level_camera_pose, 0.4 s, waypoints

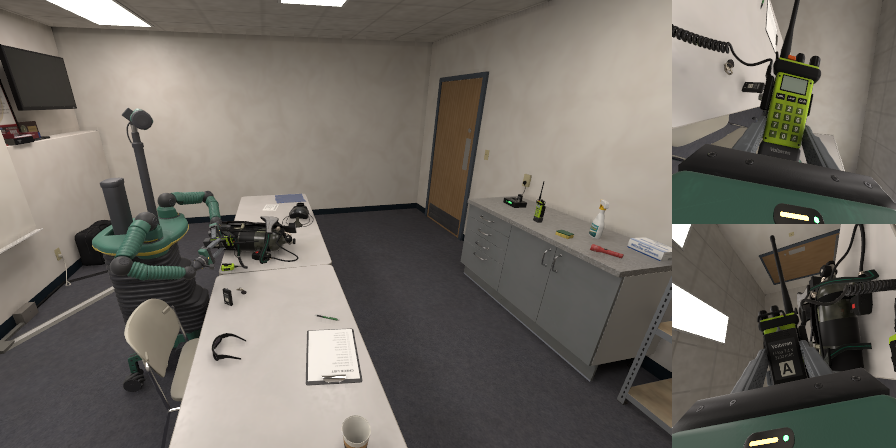R -701 807 1732, 37 -23 90, 14 97 19, 53. L -739 806 1766, 31 15 -94, -14 -97 -20, 58. Base. Camera 1045, 0 36 93, 100 0 0
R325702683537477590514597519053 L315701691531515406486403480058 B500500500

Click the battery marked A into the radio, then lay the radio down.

R325702683537477590514597519073 L315701692532514406485403481048
